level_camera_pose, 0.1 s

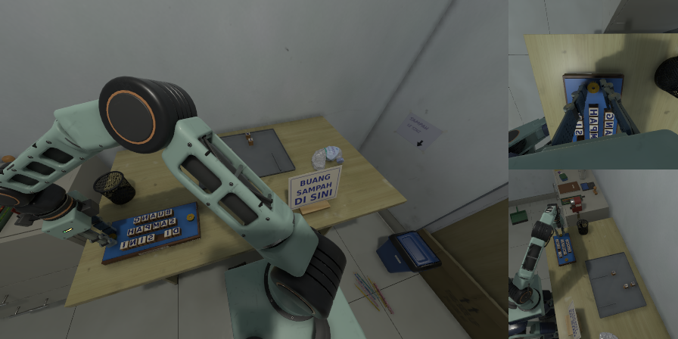R -465 549 193, 0 100 0, -52 0 86, 33. Base. Camera 604, 0 76 65, 100 0 0
R384637298500600500448500586033 B500500500

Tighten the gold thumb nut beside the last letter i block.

R384637298500600500413500549033
